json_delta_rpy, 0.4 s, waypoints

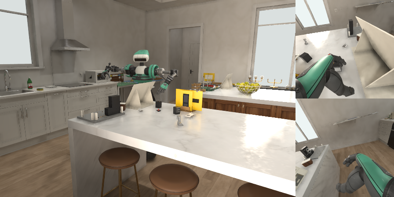R 460 -275 291, 33 69 -65, 90 -43 0, 64, tips 15 7 125, 23 86 126, 6 86 125, -10 40 66, -21 39 59. L 483 503 144, 6 -46 -88, -99 -14 1, 78, tips 15 0 124, 24 -91 126, 6 -94 125, -10 -40 66, -21 -39 60. Base. Camera 2562 1499 519, -86 -47 -19, -48 88 0

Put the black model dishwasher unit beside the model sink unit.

{"right": {"position": {"x": -0.2, "y": -0.5, "z": -0.1}, "rotation": {"roll": 0.1, "pitch": 0.0, "yaw": 0.0}, "thumb": {"thumb_x": 0.2, "thumb_y": 0.2, "thumb_z": 0.0}, "index": {"index_x": 0.0, "index_y": 0.2, "index_z": 0.0}, "middle": {"middle_x": 0.0, "middle_y": 0.2, "middle_z": 0.0}, "ring": {"ring_x": -0.1, "ring_y": 0.0, "ring_z": 0.1}, "little": {"little_x": 0.3, "little_y": 0.1, "little_z": -0.3}}, "left": {"position": {"x": 45.6, "y": 22.3, "z": -7.6}, "rotation": {"roll": 11.6, "pitch": 1.0, "yaw": -6.6}, "grip": 0.68, "thumb": {"thumb_x": 0.0, "thumb_y": -5.4, "thumb_z": 0.1}, "index": {"index_x": 0.9, "index_y": 1.2, "index_z": 0.0}, "middle": {"middle_x": 0.0, "middle_y": 3.4, "middle_z": 0.0}, "ring": {"ring_x": 0.0, "ring_y": 1.0, "ring_z": -0.1}, "little": {"little_x": 1.0, "little_y": -0.2, "little_z": -0.3}}, "base": {"forward": 0.0, "left": 0.1, "turn_left": 0.0}}
